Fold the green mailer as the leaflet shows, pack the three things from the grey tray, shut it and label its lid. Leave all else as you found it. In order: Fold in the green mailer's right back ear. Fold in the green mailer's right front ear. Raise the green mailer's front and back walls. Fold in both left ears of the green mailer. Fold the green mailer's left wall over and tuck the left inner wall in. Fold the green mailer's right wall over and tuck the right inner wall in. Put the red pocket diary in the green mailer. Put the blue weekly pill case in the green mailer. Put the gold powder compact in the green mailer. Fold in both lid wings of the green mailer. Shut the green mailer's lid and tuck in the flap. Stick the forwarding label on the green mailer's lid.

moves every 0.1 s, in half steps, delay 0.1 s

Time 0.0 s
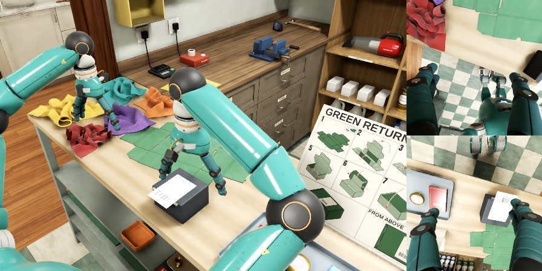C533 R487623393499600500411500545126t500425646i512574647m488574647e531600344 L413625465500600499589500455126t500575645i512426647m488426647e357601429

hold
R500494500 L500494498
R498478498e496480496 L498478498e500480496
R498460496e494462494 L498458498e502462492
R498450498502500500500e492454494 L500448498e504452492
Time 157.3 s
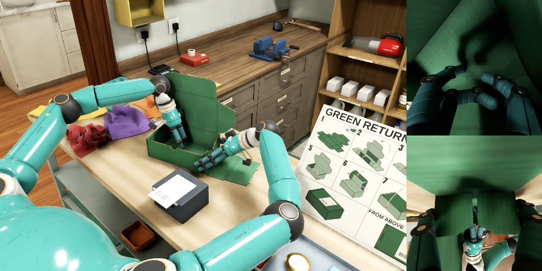C533 R499665473429559538453500412126t500421644i512579644m488584640e538642377 L473669492527596490461520590004t500522639i512479646m488522597e388617469

Rt500502501i500498501 Lt500502497i500500502
Rt500503502i500497502m500498501 L498524502t500500499i500500503
Rt500503501m500499500 Lt500500502i500502503
Rt500502501i500498501 Lt500500503i500503503
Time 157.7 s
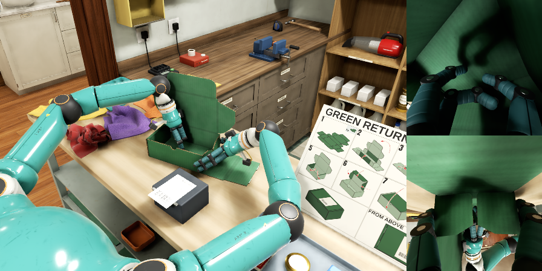C533 R499665473429559538453500412126t500421644i512579644m488584640e538642377 L474669492528595489462522590004t500522636i512480645m488522597e389617469

Rt500501500i500499500m500501500 Lt500500503i500503503
Rt500498499i500501499m500502499
Rt500497498i500503498m500504498 Lt500498500i500500503
Rt500496497i500504497m500505496 Lt500497497i500498503
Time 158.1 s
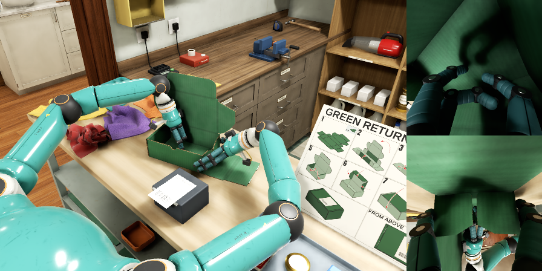C533 R499665473428559538453500412126t500420643i512580643m488585640e538642377 L474669492528595489462522590003t500522639i512481646m488522597e389617469

Rt500493496i500507496m500506496 Lt500498497i500495503
Rt500494496m500501499 Lt500500499i500493504
Rm500498501 Lt500502502i500491504
Rt500498498i500501499m500497502 Lt500503503i500489504
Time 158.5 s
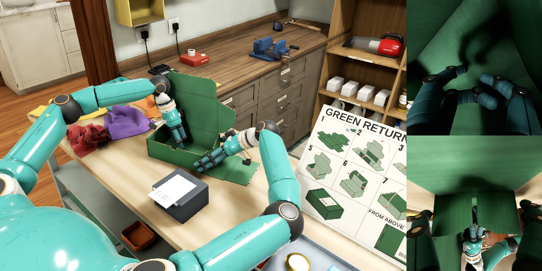C533 R499665473429559538453500412126t500414639i512586640m488590637e538642377 L474669492528595489462522590002t500520637i512481646m488522597e389617469

Li500488504
R504500500 Lt500501502i500488504
R514496492502504504500 Lt500501500i500487503
R522492486504508506500 Lt500499498
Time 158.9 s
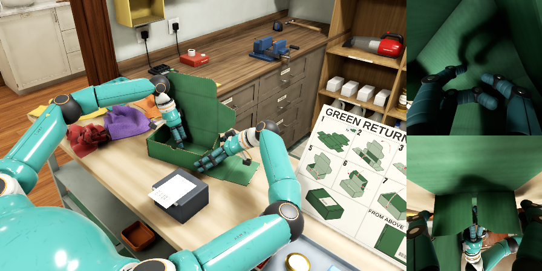C533 R499664473428558538453500412126t500412637i512587639m488587638e538642377 L473669492528595489462522590004t500521639i512479646m488522597e389617469

R524490484502512504500e522494464 Lt500501497
R522486488500516502500e520488466 Lt500501497i500491503
R520484490500518500500e518486468 Lt500501501i500494504
R516488492498516498500e514484472 Lt500501503i500497503
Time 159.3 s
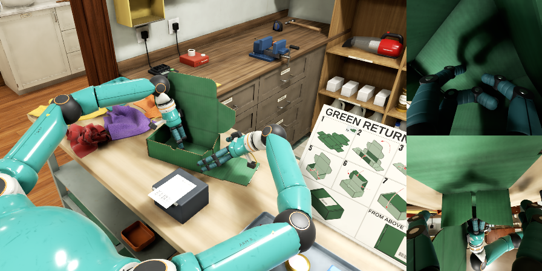C533 R504661470431556547444500417126t500412637i512587639m488587638e542641370 L473669492528595489461522590005t500521636i512478645m488522597e389617469

R508494496498510498500 Li500500503
Li500501503
Lt500499500i500501503
Lt500497498
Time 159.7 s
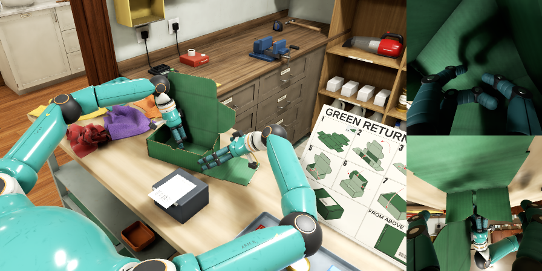C533 R506660469435557550439500421126t500412637i512587639m488587638e544639366 L474669492528595489462522590004t500522639i512480646m488522597e389617469

Lt500496497
Lt500499500i500498503
R502502504 Lt500502502i500496503
Lt500503503i500495504
R502502504 Lt500503502i500493504
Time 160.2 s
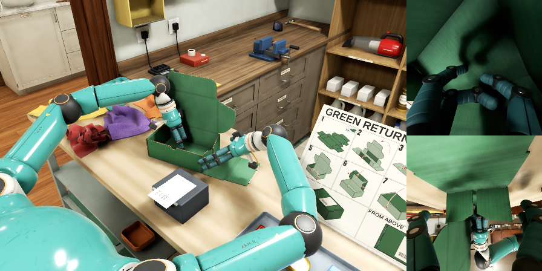C533 R506660469435557550439500421126t500412637i512587639m488587638e544639366 L474669492528595489462522590002t500520638i512481646m488522597e389617469

Li500492504
Lt500501500i500491504
Ri500498501m500498501 Lt500500498i500490504
R498490486498510498500t500508506i500489507m500490507 Lt500501497i500489504
R492474462494524494500t500510507i500488508m500488508 Lt500500498i500489503
R490462446492534492500t500512507i500488506m500488506 Lt500500501
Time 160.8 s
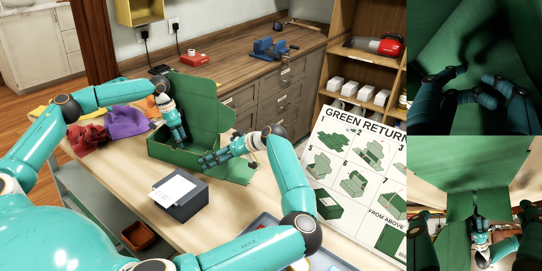C533 R505659468437558552437500423126t500414639i512584641m488585640e545638365 L473669492528595489462522590004t500521637i512479646m488522597e389617469

R488462444490536492500t500512504i500486503m500485503 L500526498t500500503
R504472462480534502500t500509502i500486501m500487501 Lt500501503i500493504
R528488486468532516500i500489499m500488500 Li500495504
R544498500460532524500t500503500i500490500m500488500e494480512 Lt500499500i500497503e502506502
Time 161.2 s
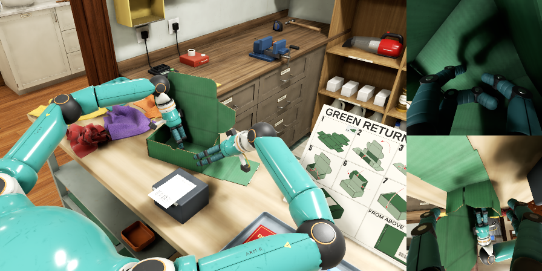C533 R504651457453565560419497441120t500429646i512566647m488567647e549628351 L473669492528595489461522590004t500521639i512478646m488522597e389617469

R546498502458532526500t500506500i500489500m500488500e492480518 Lt500498498i500498503
R544496502460532526500t500510500i500488500m500488500e492486520 Lt500499497
R544498502460532526500t500510500i500489500m500488500e490488528 Lt500499498i500498503
R544500502460530526500t500510499i500489500m500488500e490492528 Lt500502501i500498503
